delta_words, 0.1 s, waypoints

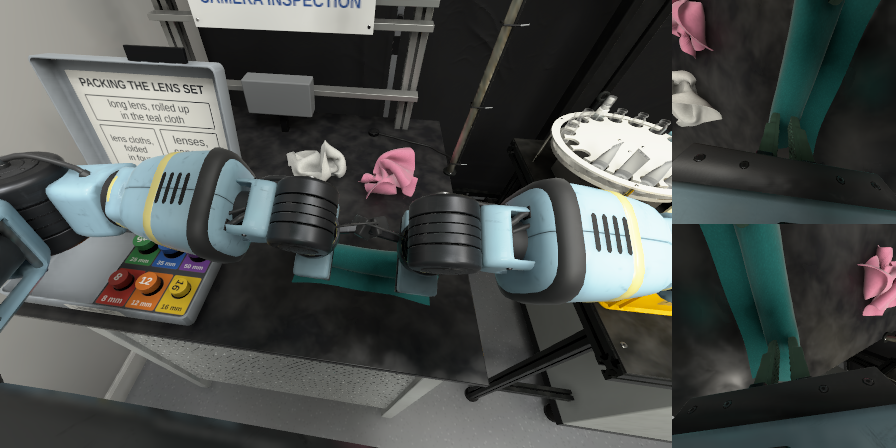R 117 413 260, 4 91 42, 14 -42 90, 14. L -18 412 285, 8 90 42, -14 43 -89, 14. Base. Head 8 50. Camera 458, 0 77 64, 100 0 0

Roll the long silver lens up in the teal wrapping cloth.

R left 2 down 4 near 8 tipaway 0 close 1 L left 2 down 6 near 8 tipaway 0 B500500500 E497500
